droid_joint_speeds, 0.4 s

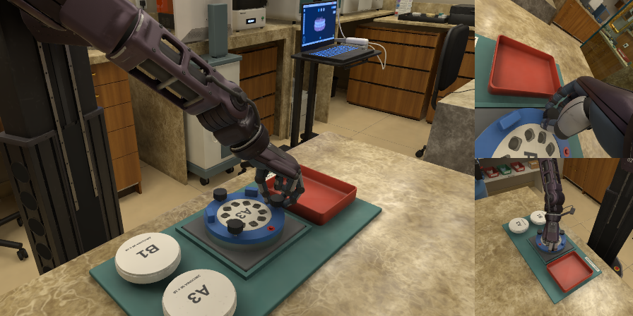R joints 91 37 -132 90 49 -19 57, 547 -137 66, -1 -1 -100, 86 51 -1, 14, tips 14 25 104, 20 51 105, 1 53 104, -9 36 47, -18 35 43. Torso joints 784. Base. Camera 699 -678 427, -34 82 -45, 92 39 0

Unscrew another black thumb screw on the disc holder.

[0.00, 0.00, 0.00, 0.00, 0.00, 0.00, 0.00, 0.97, -0.002, -0.073, 0.035, 0.007, 0.033, 0.013, -0.006, 0.034, 0.018, 0.000, 0.000, 0.000, 0.000, 0.000, 0.000, 0.000, 0.000, 0.000, 0.000]
